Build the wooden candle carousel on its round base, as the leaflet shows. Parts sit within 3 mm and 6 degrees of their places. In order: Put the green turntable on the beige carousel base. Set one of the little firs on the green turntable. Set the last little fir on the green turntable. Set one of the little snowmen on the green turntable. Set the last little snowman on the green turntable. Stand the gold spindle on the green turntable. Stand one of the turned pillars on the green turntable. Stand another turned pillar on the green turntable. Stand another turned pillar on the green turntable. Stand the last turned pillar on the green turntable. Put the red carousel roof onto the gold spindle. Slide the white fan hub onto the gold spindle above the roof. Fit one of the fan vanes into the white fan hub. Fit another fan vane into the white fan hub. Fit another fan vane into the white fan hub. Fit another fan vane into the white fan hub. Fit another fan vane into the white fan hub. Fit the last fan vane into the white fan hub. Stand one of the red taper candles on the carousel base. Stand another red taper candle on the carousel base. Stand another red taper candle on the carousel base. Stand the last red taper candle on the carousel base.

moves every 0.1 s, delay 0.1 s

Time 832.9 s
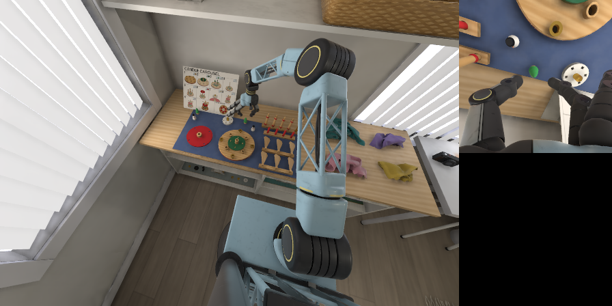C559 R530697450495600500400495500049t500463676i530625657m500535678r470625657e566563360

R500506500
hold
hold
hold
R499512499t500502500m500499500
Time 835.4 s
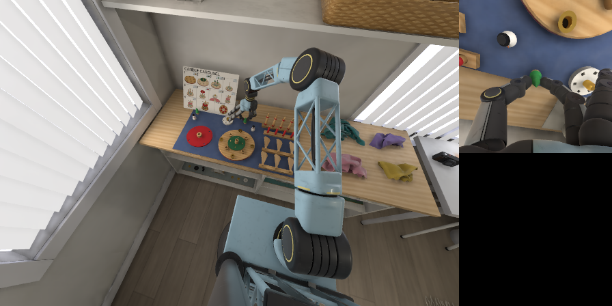C559 R529707450495600500400495499014t500481676i530617663m500518677r470617663e566568363

R501483470500487500500i500493505r500493505
R501482458500482500500i500492505r500492505
R499481449500478500500i500492505r500492505
R495482444499477500500
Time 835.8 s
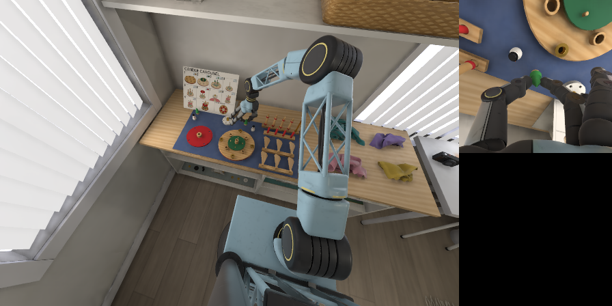C559 R530700435495600500403495477013t500482676i530607671m500519678r470607671e570554354

R492485443499477500500i500495503r500495503
R489490443499477500500
R487493444499478500500
R487497451499481500500
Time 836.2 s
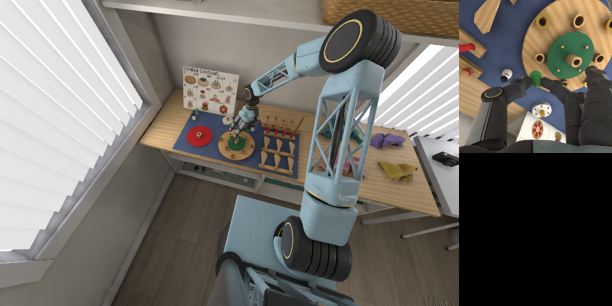C559 R526695411496600498416496446013t500482676i530601674m500519678r470601674e572541344

R489501462499484500500
R493505476499490500500
R497507488499495500500
R499507495
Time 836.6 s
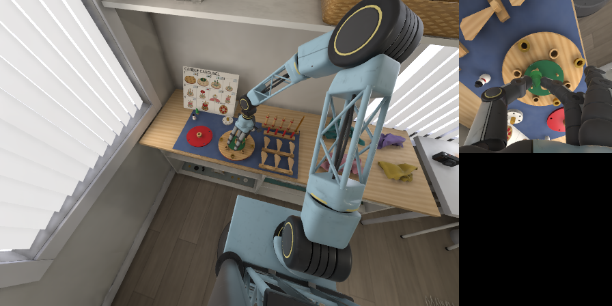C559 R522695396497600498429496430013t500482676i530601674m500519678r470601674e572538341

R500504499
R500501500
hold
hold
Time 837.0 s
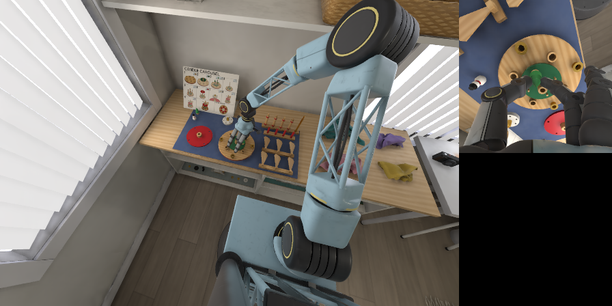C559 R522697396497600497429495429013t500482676i530601674m500519678r470601674e572539342

hold
R500501501
R500502501501500500500
R500504501
R500504500
R500505500
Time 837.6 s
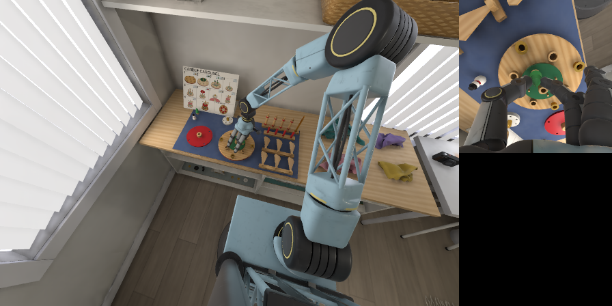C559 R522698396497600498429496429013t500482676i530601674m500519678r470601674e571539343

R500505500
R499505500
R500504500
R500502499
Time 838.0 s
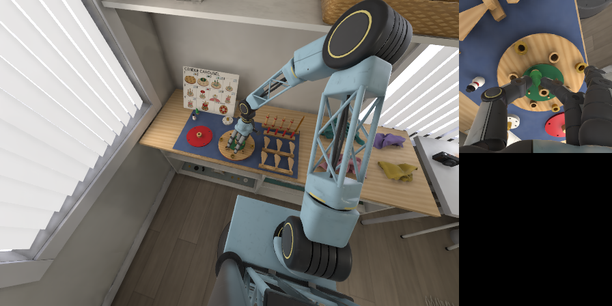C559 R522700396497600498429496429013t500482676i530601674m500519678r470601674e570540344

hold
hold
hold
R500499500t500505498m500491497
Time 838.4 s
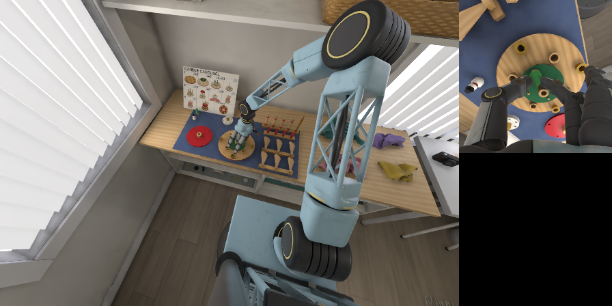C559 R522701396497600498429496429013t500482676i530601674m500519678r470601674e570540344

Rt500500501m500499500
Rt500499500m500501500
hold
Rt500499499m500501499
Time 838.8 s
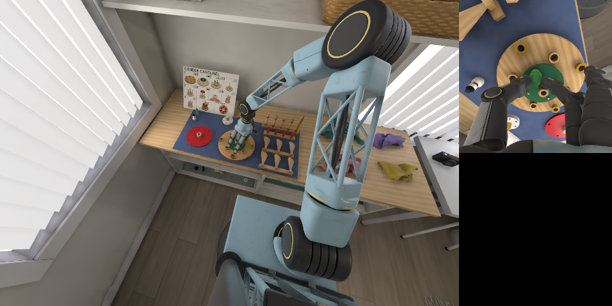C559 R522700396497600498429496429017t500480676i530601674m500520678r470601674e570540344

R500499500
R500496500t500495500i500502499m500505500r500502499
R500492500t500489500i500512492m500509500r500512492
R498487502t500487500i500518488m500511500r500518488
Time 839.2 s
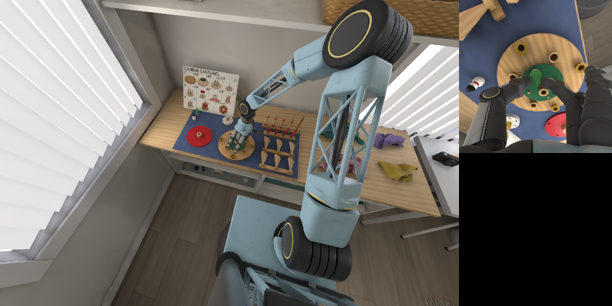C559 R522699396497600498429496429026t500476676i530604672m500525678r470604672e571539343

R494485506t500487500i500517487m500511500r500517487
R483489515501501501500i500512491r500512491
R472495525502503503500i500507494m500503500r500507494
R461498535503503503500
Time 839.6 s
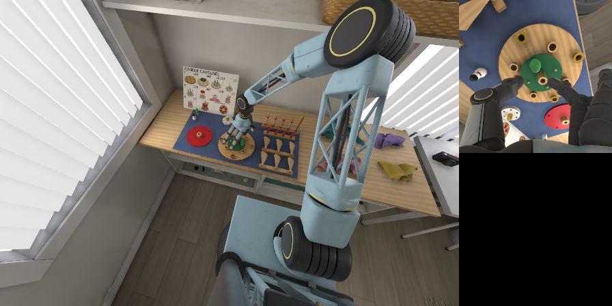C559 R515694402495600499428495431048t500464676i530622659m500535678r470622659e569540344

R455498540504504503500i500502498r500502498
R452499542505504504500
R453500542505504504500
R453501543505504504500
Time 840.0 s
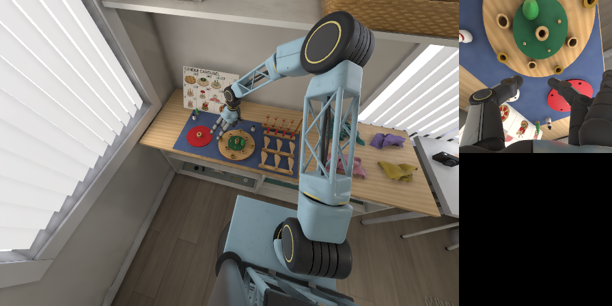C559 R495694420490599505424495435049t500463676i530624657m500535678r470624657e559549351

R452501544505504504500
R452502544505504504500
R453502543506505504500
R453502543506505504500
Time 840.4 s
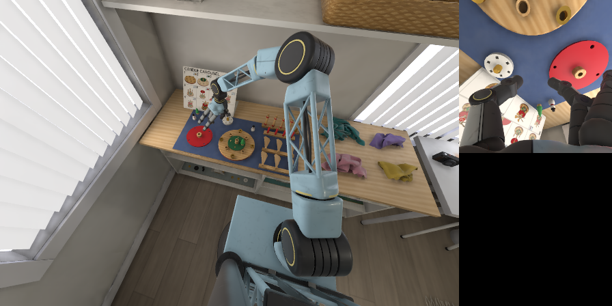C559 R474694439485598512420495440049t500463676i530624657m500535678r470624657e546561359

R453502544506504504500
R454502544506504504500
R454502544506504504500
R454502542506504504500
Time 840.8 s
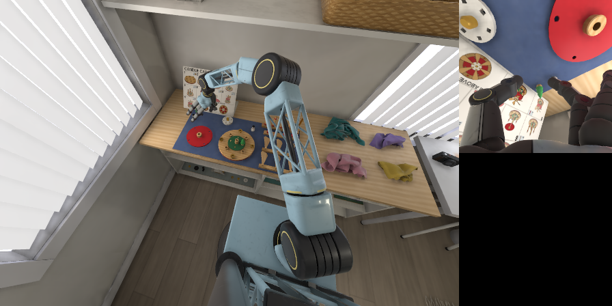C559 R453695458481596519417494444049t500463676i530624657m500535678r470624657e532577364

R456503540506504503500
R465504533506504502500
R475505524505503502500
R488506513
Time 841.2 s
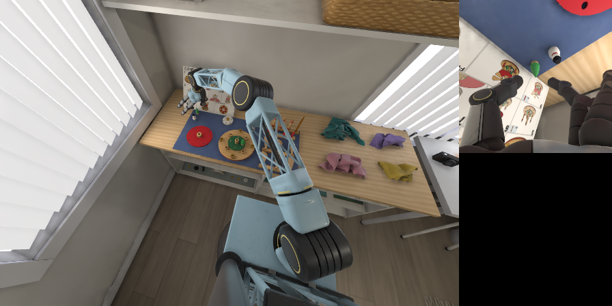C559 R438696472479594525415495448049t500463676i530624657m500535678r470624657e518595366

R496508505
hold
hold
R501499500
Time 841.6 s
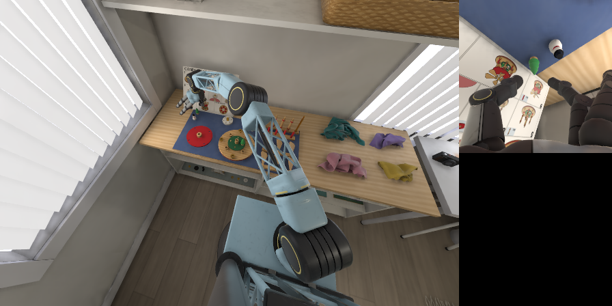C559 R436699473478594527414495448049t500463676i530624657m500535678r470624657e516597366

hold
hold
hold
R501512500t500503500m500497500
R501524501t500505500m500496500
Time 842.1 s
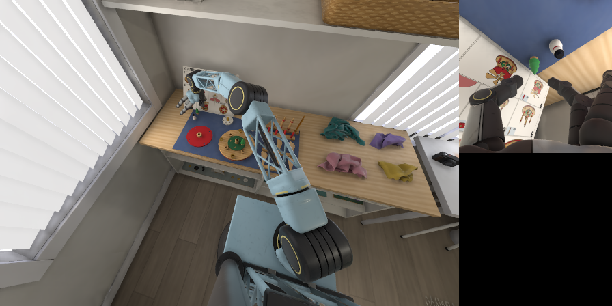C559 R437699473478594527414495448049t500463676i530624657m500535678r470624657e516598366

R500526501t500505500
R500518500t500505500m500496500
R500508500t500505500m500496500
Rt500505500m500496500
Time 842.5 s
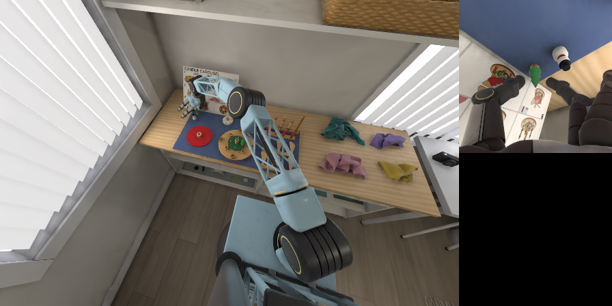C559 R437708473478594527415495448039t500468676i530624657m500530678r470624657e515604367

Rt500505500m500496500
R501499499t500505500m500496500
Rt500505500m500496500
Rt500505500m500496500
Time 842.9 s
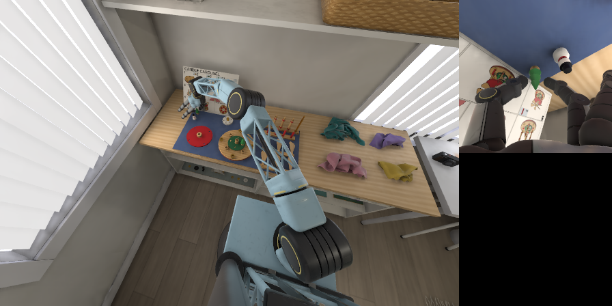C559 R437709473478594527415495448028t500474676i530624657m500525678r470624657e516603367

Rt500505500m500496500
Rt500505500m500496500
Rt500505500m500496500
Rt500505500m500496500
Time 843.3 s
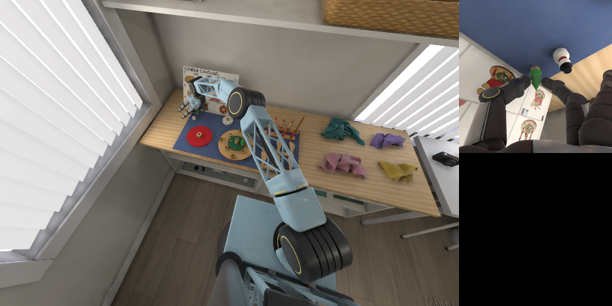C559 R437709473478594527415495448018t500480676i530624657m500521678r470624657e516603367

Rt500501499m500498499
Rt500505498i500496504m500491497r500496504
Rt500509496i500493506m500485494r500493506
R500499500t500510496i500493506m500484494r500493506
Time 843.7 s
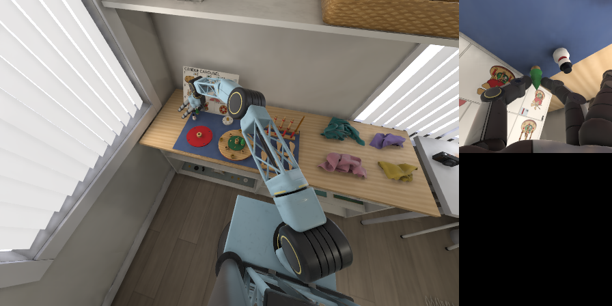C559 R437709473478594527415495448015t500481676i530623659m500519677r470623659e516603367

R501492499t500511496i500492506m500484494r500492506
R504484496500499500500i500492506r500492506
R514479486500497500500i500492506r500492506
R524479477500495500500i500492505r500492505
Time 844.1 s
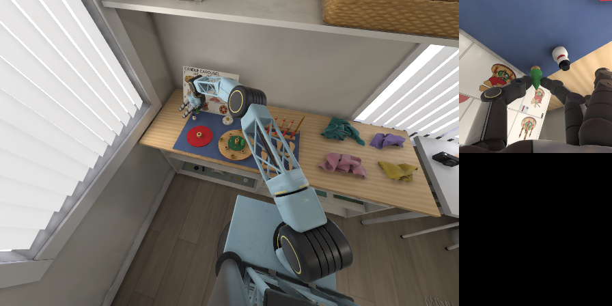C559 R438705472478594527415495447014t500482675i530613667m500519677r470613667e519595367

R533482469500494500500i500492505r500492505
R536488464499493500500
R539492460499492501500i500493504r500493504
R543493455499491501500
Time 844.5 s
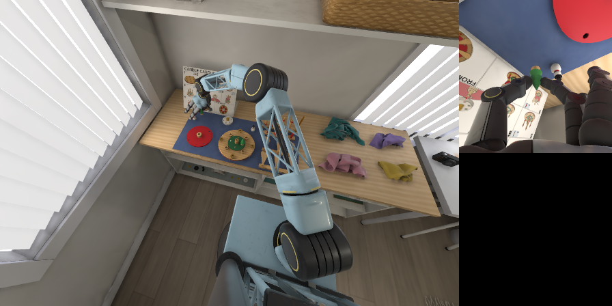C559 R452698458476594526420496440014t500482675i530604672m500519677r470604672e536573364

R546494451499490500500
R545495449499489499500
R545496449499489500500i500498501r500498501
R545496448498489500500
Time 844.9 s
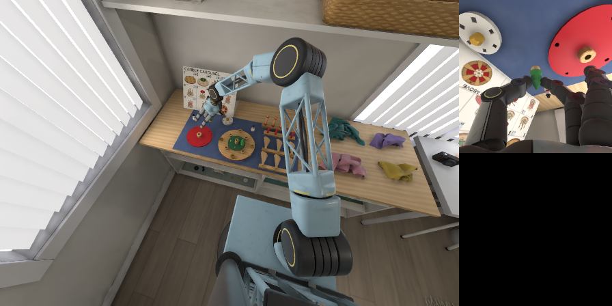C559 R471696437472594522430496429014t500482675i530600674m500519677r470600674e555556357

R545497448498489500500
R544498448499489500500
R543498450499489500500
R540498454499490500500
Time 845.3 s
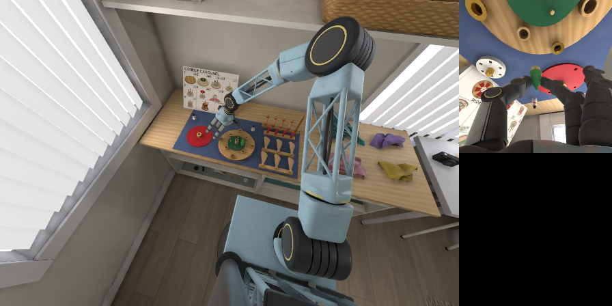C559 R490695415469593518442496418014t500482675i530599675m500519677r470599675e573546348

R533501463499492500500
R521505475499494500500
R511506487
R504506495
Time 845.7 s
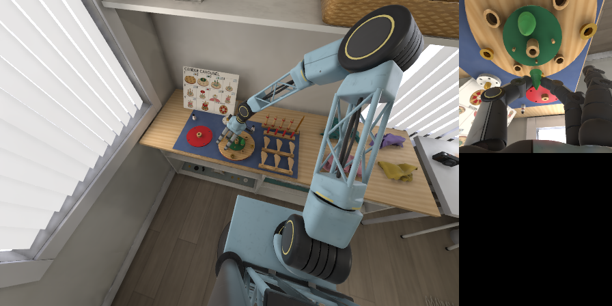C559 R502696401467594514451496413014t500482675i530599675m500519677r470599675e583543344

R501504499499499499500
hold
R500500501499500500500
hold
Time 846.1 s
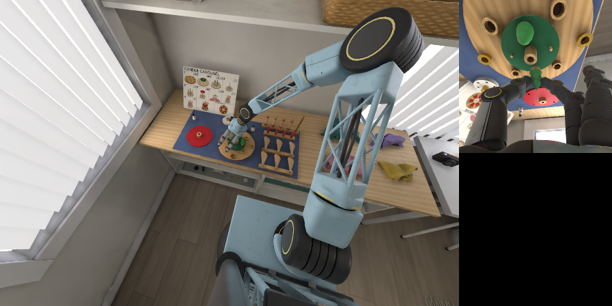C559 R503697400468594513452495412014t500482675i530599675m500519677r470599675e583544344

R501500500
hold
hold
R501500501501500500500
R501501501501500499500
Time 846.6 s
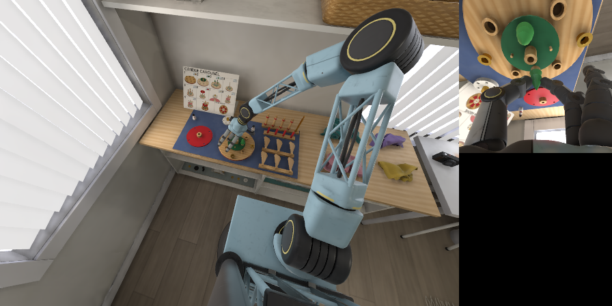C559 R503697400468594512452495413014t500482675i530599675m500519677r470599675e583544345

R500502501501500499500
R499504501
R500505500
R500505500
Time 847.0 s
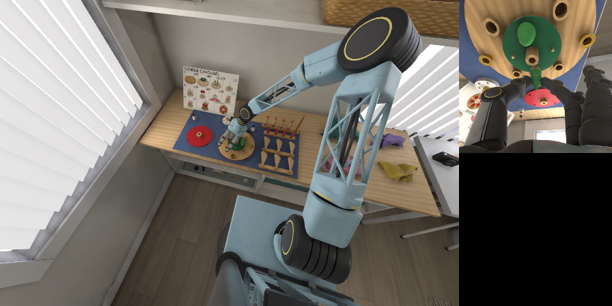C559 R503699401469594514452496413014t500482675i530599675m500519677r470599675e581544345

R500505500
R500505500
hold
hold
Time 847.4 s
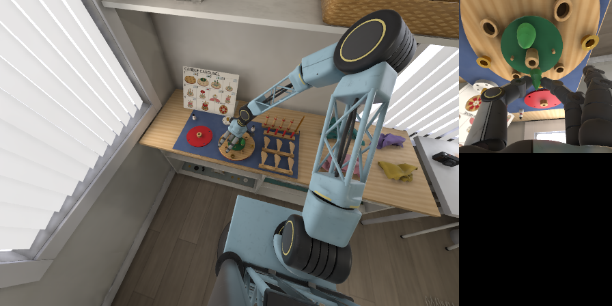C559 R503701401469594514452496413014t500482675i530599675m500519677r470599675e580545346

R500500500
hold
Rt500509497i500499500m500486495r500499500
Rt500504499m500494498
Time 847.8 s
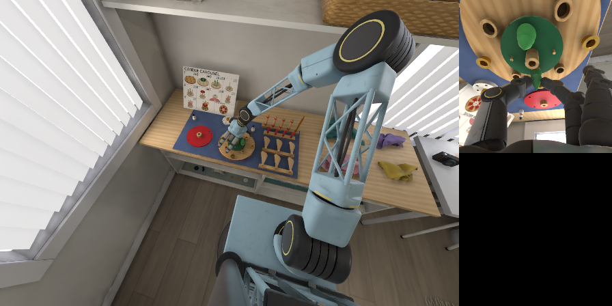C559 R503701401469594514452497413014t500482675i530598675m500519677r470598675e580545346

R500499499t500499500i500501500m500501500r500501500
Ri500501500r500501500
Rt500499500
Rm500500499
Rt500498500m500502500
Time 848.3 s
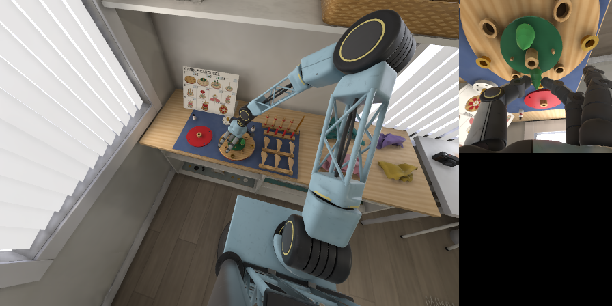C559 R503700401469594514452497413017t500480676i530599675m500521678r470599675e580545346

R501497500t500492500i500506497m500507500r500506497
R503493499t500488500i500514491m500510501r500514491
R505487498t500487500i500518488m500512501r500518488
R505482498t500487500i500517488m500511500r500517488
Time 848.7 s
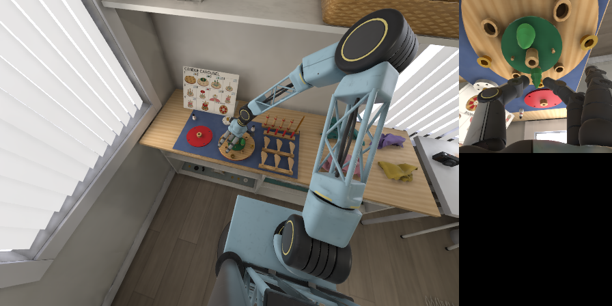C559 R504698401469594514452497413033t500472676i530608670m500528678r470608670e582543344

R495483504500501500500i500512490m500507500r500512490
R482489511500502500500t500495500i500507494m500503500r500507494
R466494520500503500500i500503497r500503497
R456495527500504500500i500503497r500503497
